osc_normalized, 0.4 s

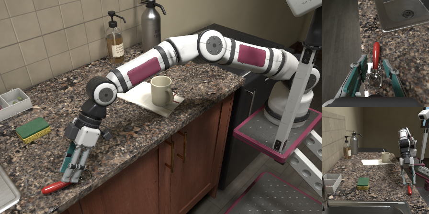R 578 799 44, -3 61 -79, 97 -16 -16, 42. Camera 15 989 669, 57 -56 -60, -71 -71 -1

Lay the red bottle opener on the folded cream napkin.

[-0.002, 0.094, -0.116, -0.014, -0.037, -0.025, 0.42]
